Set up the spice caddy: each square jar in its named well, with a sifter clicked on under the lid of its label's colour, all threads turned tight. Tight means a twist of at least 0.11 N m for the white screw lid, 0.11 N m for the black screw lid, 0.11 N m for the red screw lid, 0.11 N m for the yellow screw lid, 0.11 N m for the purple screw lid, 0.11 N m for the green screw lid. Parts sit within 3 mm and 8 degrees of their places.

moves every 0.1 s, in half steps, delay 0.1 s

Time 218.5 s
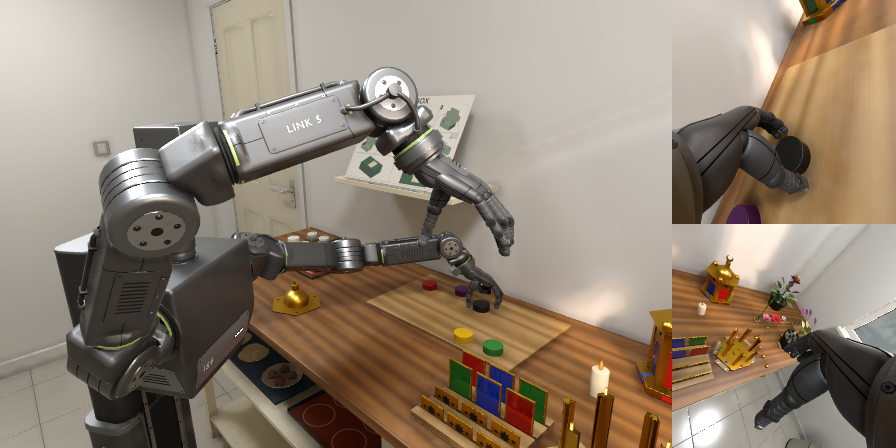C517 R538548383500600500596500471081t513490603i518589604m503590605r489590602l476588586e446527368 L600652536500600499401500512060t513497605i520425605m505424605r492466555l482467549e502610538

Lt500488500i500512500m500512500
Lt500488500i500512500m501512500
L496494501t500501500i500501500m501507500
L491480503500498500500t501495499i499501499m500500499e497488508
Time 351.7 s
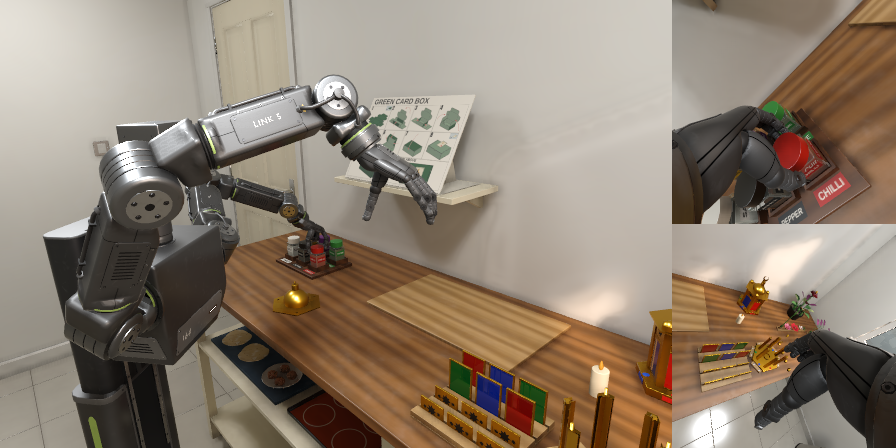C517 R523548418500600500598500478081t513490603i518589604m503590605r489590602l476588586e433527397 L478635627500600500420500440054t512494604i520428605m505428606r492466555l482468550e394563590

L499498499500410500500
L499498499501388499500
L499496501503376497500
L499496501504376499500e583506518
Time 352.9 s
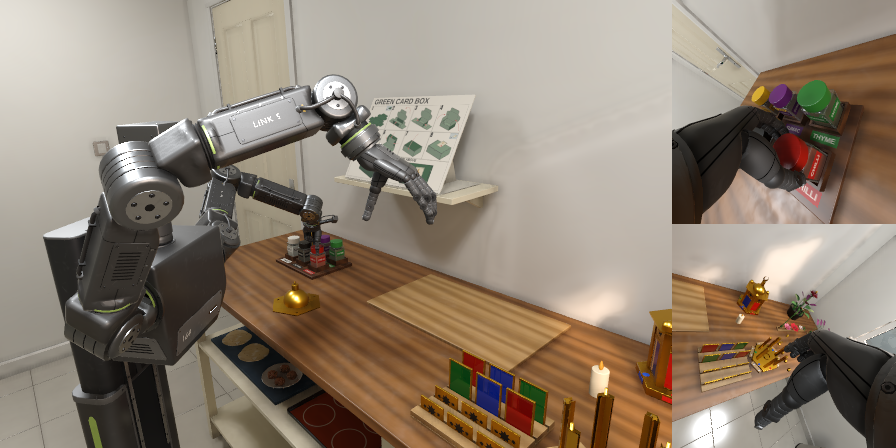C517 R523548418500600500598500478081t513490603i518589604m503590605r489590602l476588586e432527397 L479635627500600500507500400053t512494604i520428605m505428606r492466555l482468550e410563594

L496500498500534500500t500488500i500512500m500512500
L496498498500558500500t500501500i500512500m500510500
L496498498500588500500t500493499i499502499m500503498l500500499
L497500497499610499500t501483497i499504498m500505497r500500498l501500498
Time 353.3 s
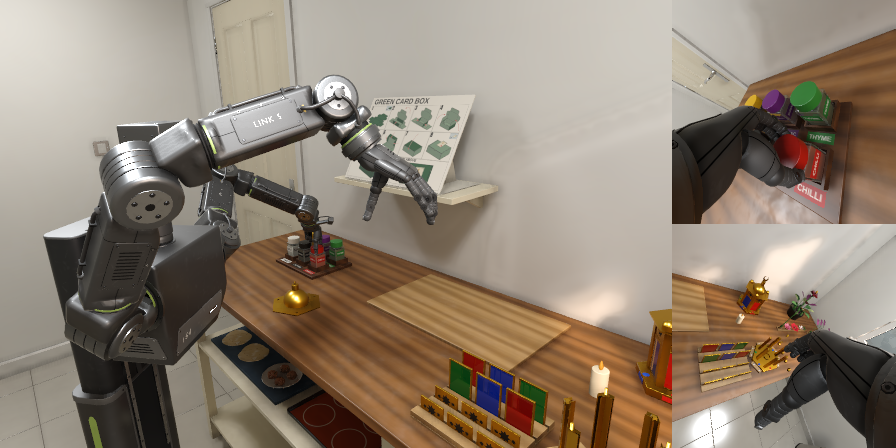C517 R523548418500600500598500478081t513490603i518589604m503590605r489590602l476588586e432527397 L478635628499600500485500401042t513492605i521437606m505437606r492466555l482468550e408560592

L497500497499618499500t501474495i499506498m500507497
L497498497500614497500t501477496i499509499r500500497l501500498
L497498500502608496500t500478496i499512499m500511498l501500498e458524499
L497498503502604496500t500479496i499513498m500512497r500500498
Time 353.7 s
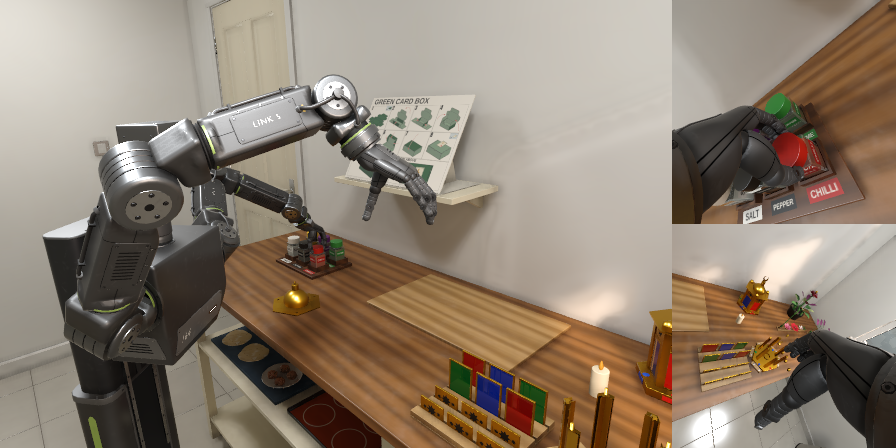C517 R523548418500600500598500478081t513490603i518589604m503590605r489590602l476588586e433527397 L478635627499600499428499430040t514487604i520434605m505434605r492466553l483467548e399557589

L500498503500604497500r500500498l500500498
L500498500500596497500
L500498497500584497500i498512498r500500498l500500498
L502498496500572497500
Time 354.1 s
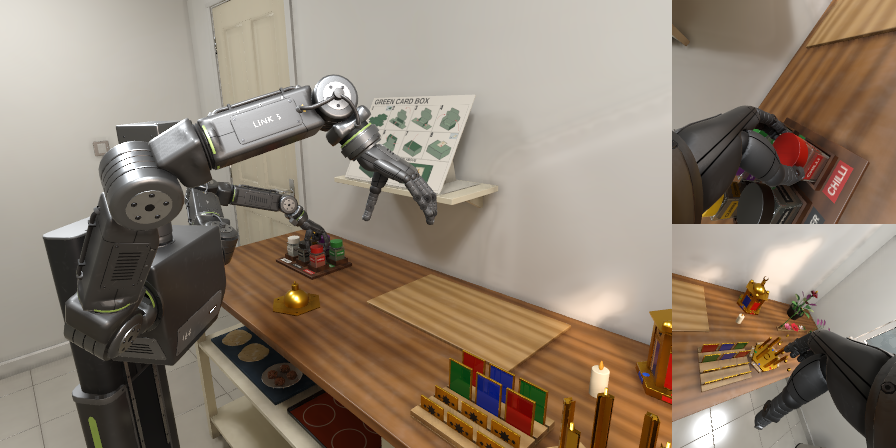C517 R523548418500600500598500478081t513490603i518589604m503590605r489590602l476588586e433527397 L478635628500600500402500479041t515488605i520434605m505436605r492466551l483467546e391571592

L500498494499566499500t497478495m500510497r500500498l500499498
L499498496499554499500
L497496497500484500500t493478495m499509498r499499498
hold
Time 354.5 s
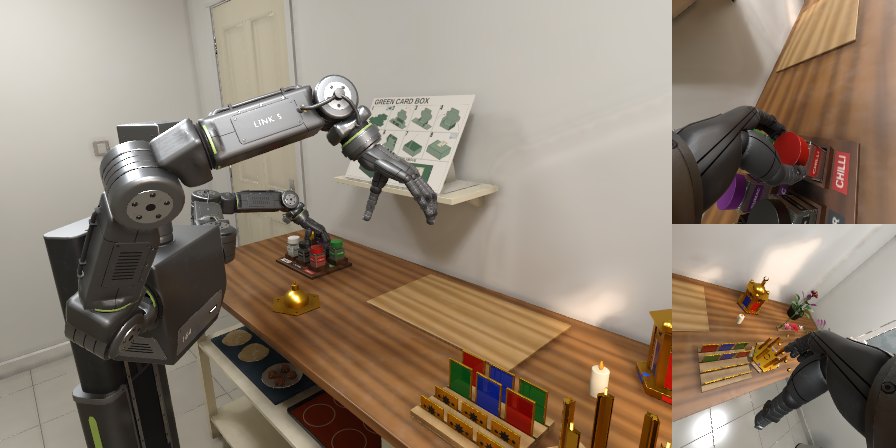C517 R523548418500600500598500478081t513490603i518589604m503590605r489590602l476588586e433527397 L478636628500600500401500513040t515488605i519435605m506436605r492466549l482467544e392582595

hold
Lt500479496i500511498m500512497r500499499l500499500
L497500500
L497498500500506500500t503479496r500499499
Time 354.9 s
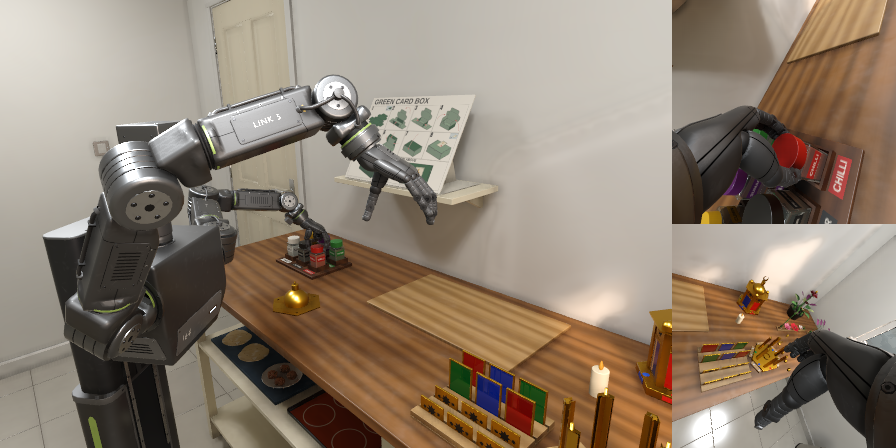C517 R523548418500600500598500478081t513490603i518589604m503590605r489590602l476588586e433527397 L478635628500600500400500496040t509488604i520435605m506435606r491465547l482466543e391579594

L497498497500518500500
L497498497500530500500
L499498499501542499500
L499498499500548500500
